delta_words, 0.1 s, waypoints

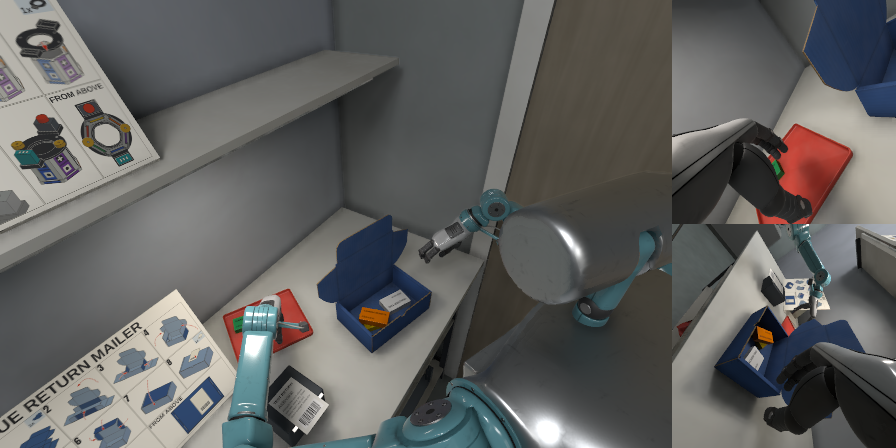R 239 731 770, -20 93 31, -92 -8 -37, 36, tips 15 22 124, 21 73 126, 5 72 125. L -205 787 594, -2 99 13, 20 13 -97, 69, tips 15 -4 124, 21 -88 126, 4 -88 126. Base. Camera 881, -4 61 79, 100 6 0

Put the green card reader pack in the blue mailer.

R right 0 tipaway 0 close 1t500500500i500500500m500500500 L left 66 down 18 away 37 tipnear 1 ccw 5 tipright 1 open 1t500500500i500500500m500500500 B500499500
